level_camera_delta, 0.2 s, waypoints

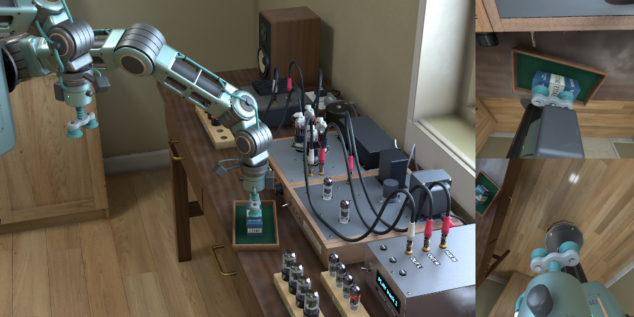R -320 637 1297, 0 100 0, -50 0 -87, 40. L 27 955 1495, 1 100 0, 0 0 -100, 40. Camera 1010, -1 48 88, 100 2 0

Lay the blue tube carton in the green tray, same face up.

R499500500 L498485525501496490500
